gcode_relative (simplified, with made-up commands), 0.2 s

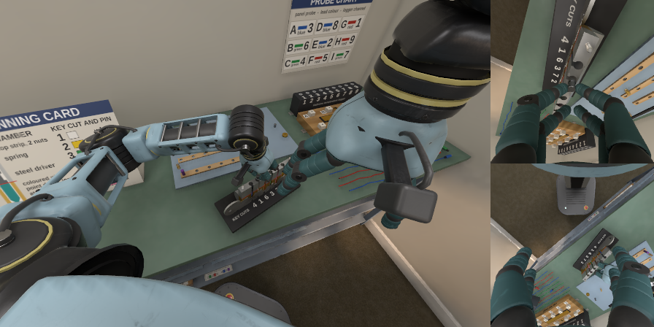R 282 -44 365, 0 0 -100, 0 100 0, 112, tips 19 -66 131, 19 66 131, -19 66 131, -19 -66 131. L 445 94 149, 33 -9 -94, 28 96 0, 8, tips 18 11 131, 19 -13 131, -19 -9 130, -19 10 130. Base. Head 20 50. Camera 125 27 572, 60 22 -77, 34 -94 0

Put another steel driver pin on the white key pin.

T2 G91 G1 X0.1 Y0.3 Z-4.3 A0.0 B0.0 C0.0 S0.0
